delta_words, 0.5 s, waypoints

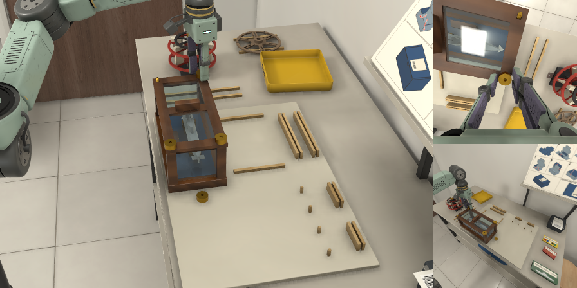R -37 740 1213, 0 100 0, -38 0 93, 29. Base. Camera 891, 0 62 78, 100 0 0

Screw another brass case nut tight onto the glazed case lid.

R right 0 ccw 65 open 3
